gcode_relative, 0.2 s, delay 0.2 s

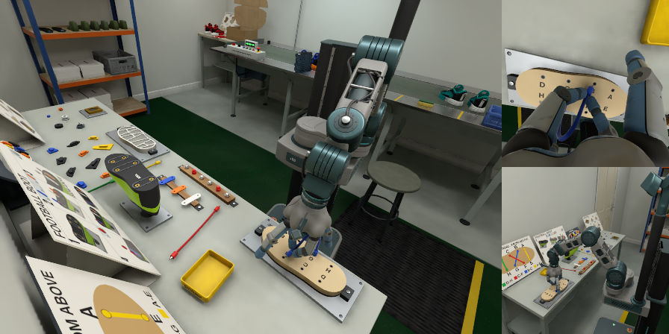R 536 171 69, 7 -6 -100, -63 -78 0, 4, tips 0 -10 159, 97 0 156, 0 13 159, -97 0 156. Base. Camera 982 288 609, -70 -43 -57, -56 82 7

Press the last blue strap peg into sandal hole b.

G91 G1 X0.0 Y0.0 Z0.0 A0.0 B0.0 C0.0 S0.0
M100 (thumb) 0.0 3.0 -2.1
M100 (middle) 0.0 -4.0 -3.0
